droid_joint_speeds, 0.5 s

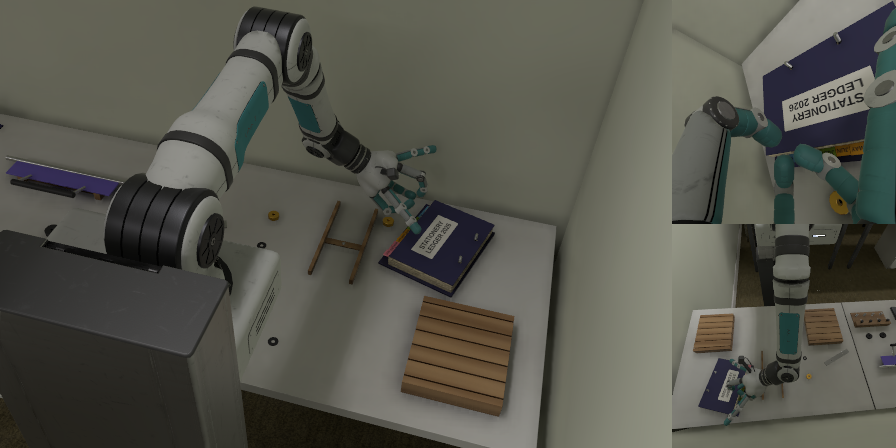R joints 3 74 76 -81 54 -24, 679 -234 107, 13 -81 -57, 12 58 -80, 18, tips 0 -17 133, 108 -35 133, 10 14 133, -10 14 133, -112 -36 130. Torso joints 836. Base. Camera -487 -351 1135, 70 18 -69, 27 -96 2

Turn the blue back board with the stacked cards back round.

[0.39, -0.21, 0.08, 0.57, -0.70, -0.57, 0.89, 0.000, 0.000, 0.000, -0.001, 0.000, 0.002, 0.000, 0.000, 0.000, 0.000, 0.000, 0.000, 0.000, 0.000, 0.000, 0.000, 0.000, 0.000, 0.000]
